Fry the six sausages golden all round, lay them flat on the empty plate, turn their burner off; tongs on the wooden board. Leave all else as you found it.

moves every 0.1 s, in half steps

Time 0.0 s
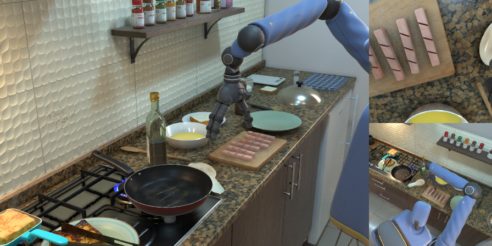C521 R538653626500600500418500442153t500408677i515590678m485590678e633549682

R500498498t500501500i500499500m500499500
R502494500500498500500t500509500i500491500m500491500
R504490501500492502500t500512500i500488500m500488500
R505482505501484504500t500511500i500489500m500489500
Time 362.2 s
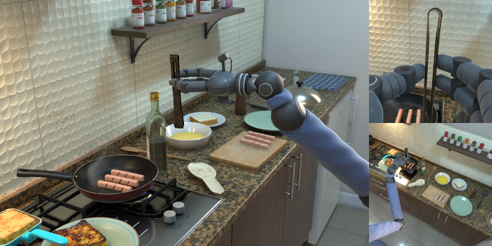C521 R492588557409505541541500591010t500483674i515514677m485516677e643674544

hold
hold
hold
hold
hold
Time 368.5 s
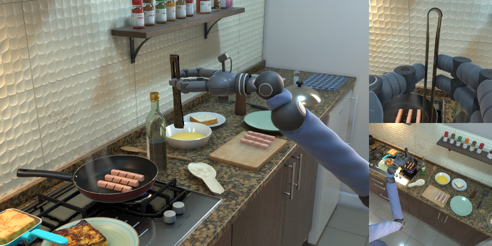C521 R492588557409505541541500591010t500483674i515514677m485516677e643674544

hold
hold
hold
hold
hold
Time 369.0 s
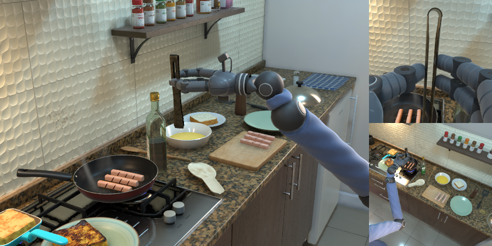C521 R492588557409505541541500591010t500483674i515514677m485516677e643674544

hold
hold
hold
hold
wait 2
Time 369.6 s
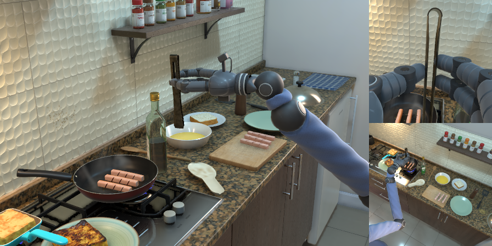C521 R492588557409505541541500591010t500483674i515514677m485516677e643674544

hold
hold
hold
hold
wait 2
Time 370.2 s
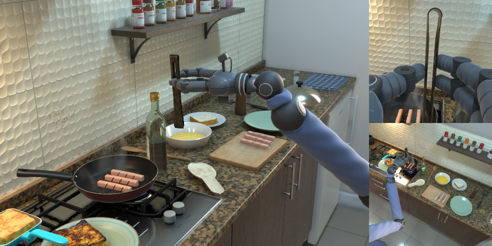C521 R492588557409505541541500591010t500483674i515514677m485516677e643674544

hold
hold
hold
hold
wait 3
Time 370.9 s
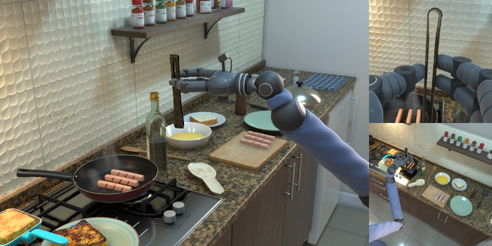C521 R492588557409505541541500591010t500483674i515514677m485516677e643674544

hold
hold
hold
hold
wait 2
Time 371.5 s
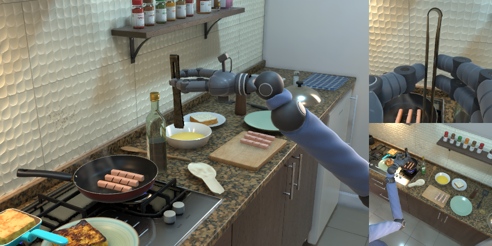C521 R492588557409505541541500591010t500483674i515514677m485516677e643674544

hold
hold
hold
hold
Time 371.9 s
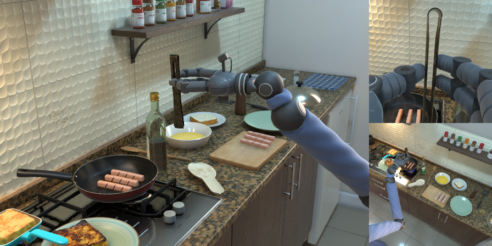C521 R492588557409505541541500591010t500483674i515514677m485516677e643674544

hold
hold
hold
hold
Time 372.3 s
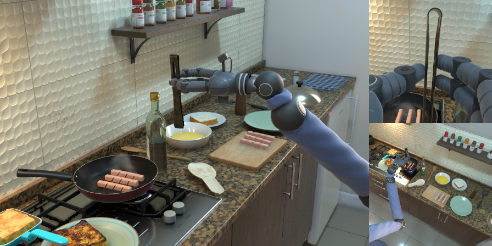C521 R492588557409505541541500591010t500483674i515514677m485516677e643674544

hold
hold
hold
hold
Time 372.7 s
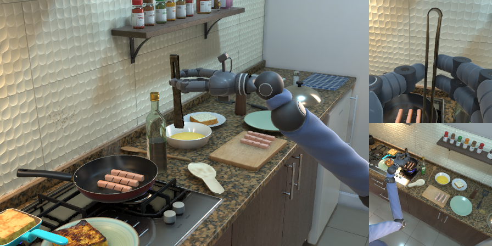C521 R492588557409505541541500591010t500483674i515514677m485516677e643674544

hold
hold
hold
hold
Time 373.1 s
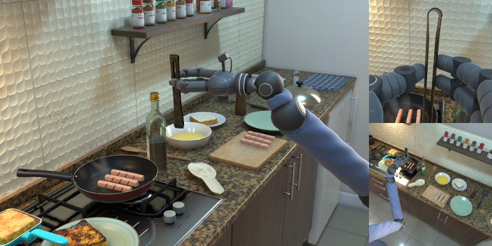C521 R492588557409505541541500591010t500483674i515514677m485516677e643674544

hold
hold
hold
hold
hold
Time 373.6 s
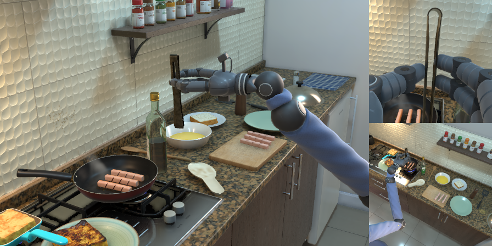C521 R492588557409505541541500591010t500483674i515514677m485516677e643674544

hold
hold
hold
hold
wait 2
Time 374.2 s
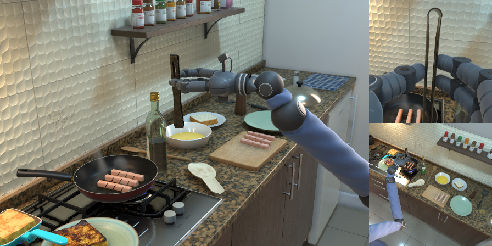C521 R492588557409505541541500591010t500483674i515514677m485516677e643674544

hold
hold
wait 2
Rt500518492i500483492
hold
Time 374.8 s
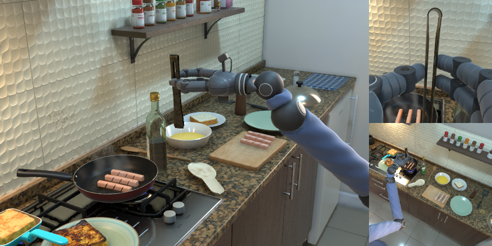C521 R492588557409505541541500591010t500483674i515514677m485516677e643674544

hold
hold
hold
hold
hold
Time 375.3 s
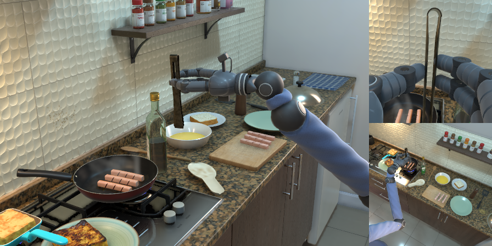C521 R492588557409505541541500591010t500483674i515514676m485516677e643674544

hold
hold
hold
hold
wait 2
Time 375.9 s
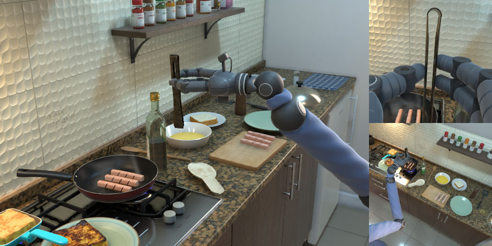C521 R492588557409505541541500591010t500483674i515514676m485516677e643674544

hold
hold
hold
hold
hold
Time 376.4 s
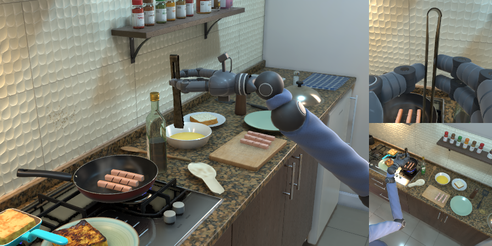C521 R492588557409505541541500591010t500483674i515514676m485516677e643674544

hold
hold
hold
hold
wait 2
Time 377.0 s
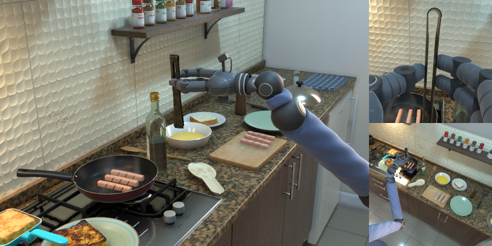C521 R492588557409505541541500591010t500483674i515514676m485516677e643674544

hold
hold
hold
hold
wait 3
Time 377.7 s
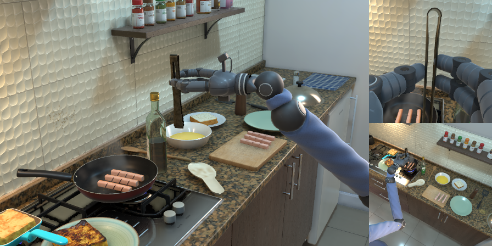C521 R492588557409505541541500591010t500483674i515514676m485516677e643674544

hold
hold
hold
hold
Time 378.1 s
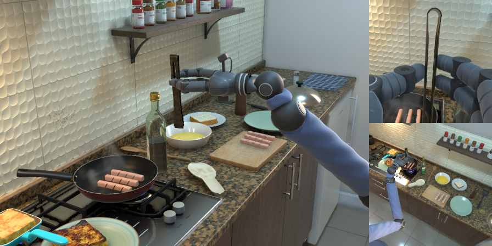C521 R492588557409505541541500591010t500483674i515514676m485516677e643674544

hold
hold
hold
hold
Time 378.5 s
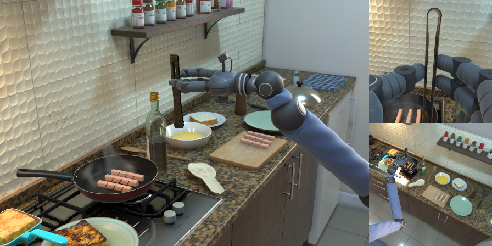C521 R492588557409505541541500591010t500483674i515514676m485516677e643674544

hold
hold
hold
hold
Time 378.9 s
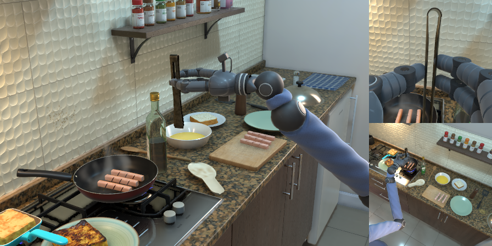C521 R492588557409505541541500591010t500483674i515514676m485516677e643674544

hold
hold
hold
hold
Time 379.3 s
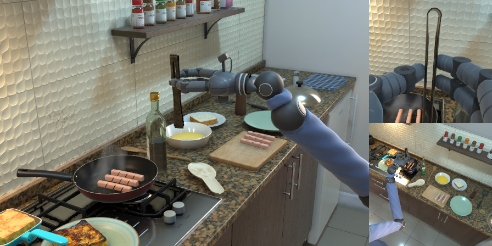C521 R492588557409505541541500591010t500483674i515514676m485516677e643674544

hold
hold
hold
hold
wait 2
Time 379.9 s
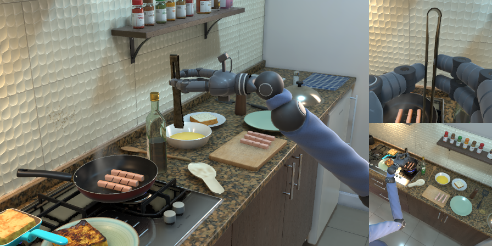C521 R492588557409505541541500591010t500483674i515514676m485516677e643674544

hold
hold
hold
hold
hold
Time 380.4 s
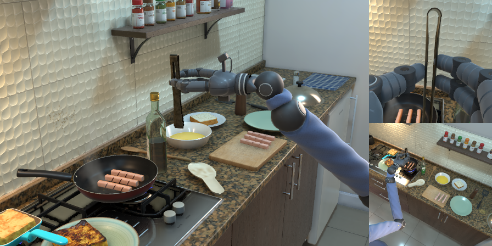C521 R492588557409505541541500591010t500483674i515514676m485516677e643674544

hold
hold
hold
hold
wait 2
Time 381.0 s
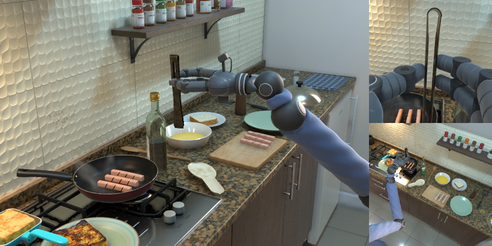C521 R492588557409505541541500591010t500483674i515514676m485516677e643674544

hold
hold
hold
hold
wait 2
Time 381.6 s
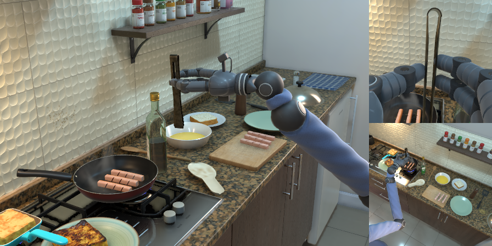C521 R492588557409505541541500591010t500483674i515514676m485516677e643674544

hold
hold
hold
hold
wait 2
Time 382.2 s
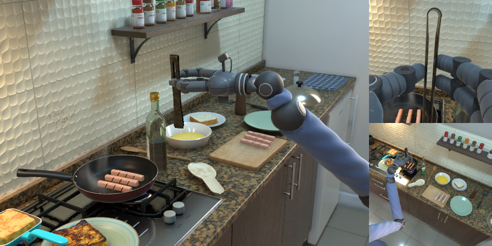C521 R492588557409505541541500591010t500483674i515514676m485516677e643674544

hold
hold
hold
hold
hold
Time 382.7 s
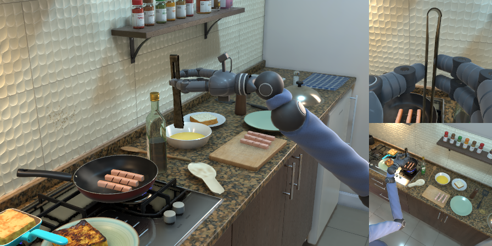C521 R492588557409505541541500591010t500483674i515514676m485516677e643674544

hold
hold
hold
hold
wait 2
